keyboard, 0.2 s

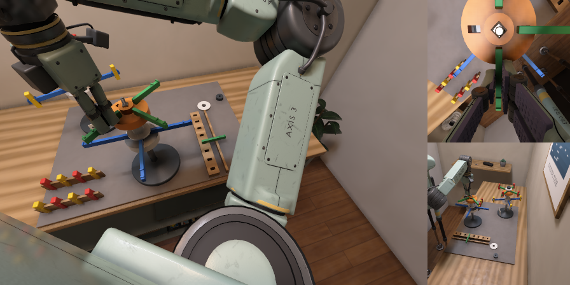R -221 256 244, 1 100 0, 88 -1 -48, 7. Base. Camera 538, 0 81 59, 100 0 0

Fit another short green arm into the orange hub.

> f1 x7
